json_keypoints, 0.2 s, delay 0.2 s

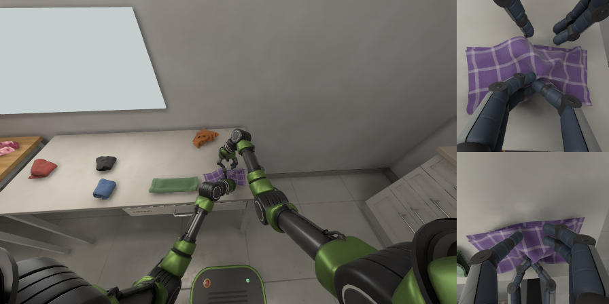R 657 -27 851, 0 -3 -100, 3 -100 3, 32, tips 0 -25 145, 12 24 146, -12 24 146. L 570 -17 828, 64 -1 -76, 1 -100 2, 0, tips 0 7 145, 12 -4 147, -12 -1 145. Base. Head -3 49. Camera 112 -4 1600, 66 -3 -75, -5 -100 0
{"right": {"points": [656.9, -24.2, 971.2, 656.0, -1.5, 850.5, 657.6, -53.0, 851.9], "thumb": [0.0, -24.9, 145.4], "index": [11.5, 23.9, 146.4], "middle": [-11.5, 23.6, 146.4]}, "left": {"points": [493.0, -16.2, 919.7, 570.4, -27.2, 828.1, 570.3, -7.2, 827.8], "thumb": [0.0, 6.5, 144.5], "index": [11.5, -3.7, 146.5], "middle": [-11.5, -1.4, 144.6]}, "base": [0.0, 0.0, 0.000], "head": [-0.049, 0.849]}

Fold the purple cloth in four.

{"right": {"points": [655.3, -11.2, 962.3, 654.6, 12.0, 841.7, 656.4, -40.0, 842.9], "thumb": [0.0, -25.4, 145.3], "index": [11.5, 24.0, 146.3], "middle": [-11.5, 23.7, 146.4]}, "left": {"points": [493.1, -16.1, 919.5, 570.4, -27.1, 827.8, 570.3, -7.1, 827.5], "thumb": [0.0, -4.4, 139.2], "index": [11.5, 7.0, 141.7], "middle": [-11.5, 3.9, 141.8]}, "base": [-0.1, 0.1, 0.000], "head": [-0.051, 0.851]}
